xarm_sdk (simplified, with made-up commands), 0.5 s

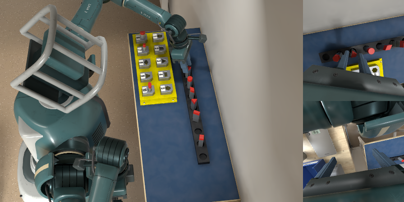R 180 -281 304, 0 0 -100, 0 100 0, 110. L 468 328 49, 23 -11 -97, -41 -91 0, 29. Base. Camera 218 -812 1429, 6 58 -81, 99 -11 -1
right.set_servo_cartesian([179.9, -281.1, 304.0, 179.8, -0.1, -180.0])
right.set_gripper_position(850)
left.set_servo_cartesian([468.0, 328.4, 49.0, 179.7, -14.7, -23.9])
left.set_gripper_position(225)
base.move(0.0, 0.0, 0.0)

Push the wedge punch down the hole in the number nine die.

left.set_servo_cartesian([467.9, 328.3, 38.2, 179.7, -14.8, -23.9])
left.set_gripper_position(55)
base.move(0.0, 0.1, 0.0)
